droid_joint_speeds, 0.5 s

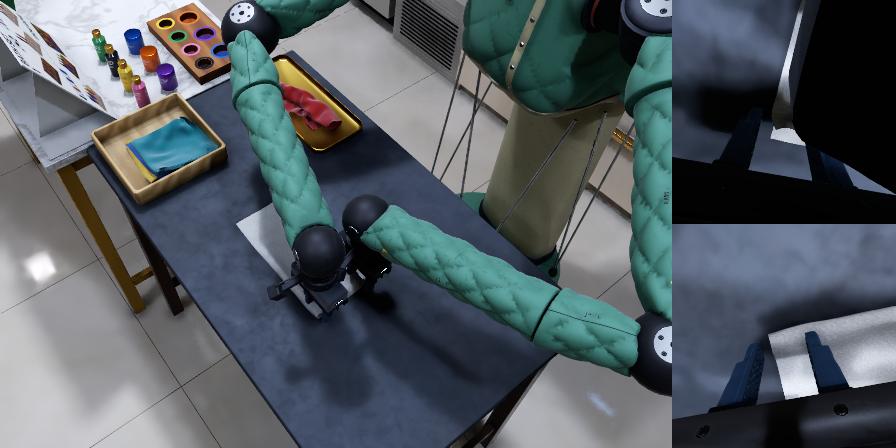R joints 75 7 -96 86 -106 83 71, 721 199 22, 0 -4 -100, 16 -99 4, 41. L joints 66 51 -89 120 67 -80 79, 616 185 22, 0 -4 -100, 16 -99 4, 42. Torso joints 722. Base. Camera 992 712 1104, -30 -50 -81, -86 51 0

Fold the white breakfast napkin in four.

[-0.02, -0.01, -0.01, -0.02, -0.01, -0.02, -0.01, 0.62, -0.02, -0.01, -0.01, -0.02, -0.02, 0.02, -0.01, 0.62, 0.000, 0.000, 0.000, 0.000]
